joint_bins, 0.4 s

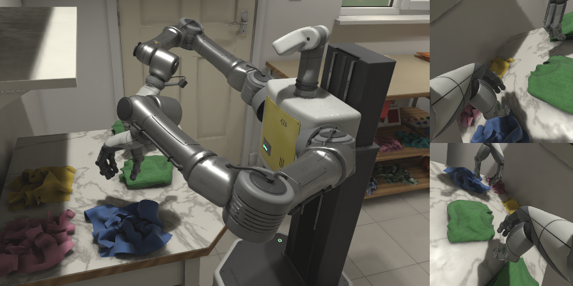R joints 96 85 -79 123 -89 53 -148, 511 -185 890, 4 2 -100, 85 53 4, 39, tips 14 23 134, 25 78 135, 6 78 135, -11 79 132. L joints 88 57 -63 103 -99 67 -145, 600 53 900, 4 -3 -100, -83 56 -5, 39, tips 14 -23 134, 25 -78 135, 7 -78 135, -12 -79 132. Torso joints 477. Base. Camera 657 901 1457, -30 -82 -49, -95 31 5

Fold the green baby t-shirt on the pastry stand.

109 116 128 113 142 105 77 95 128 128 128 128 128 128 128 128 128 128 128 128 116 117 129 133 130 108 98 95 128 128 128 128 128 128 128 128 128 128 128 128 128 128 128 128
